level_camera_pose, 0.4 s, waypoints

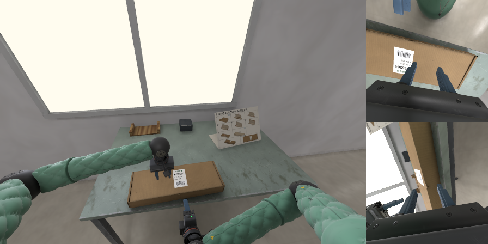R 15 702 310, -15 37 91, 6 93 -37, 50. L -100 614 420, 0 100 0, -99 0 -16, 50. Base. Camera 1650, 0 55 83, 100 0 0
R504675328485537591506593463050 L475654355500600500401500484050 B500500500

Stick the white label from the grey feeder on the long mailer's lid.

R503675327
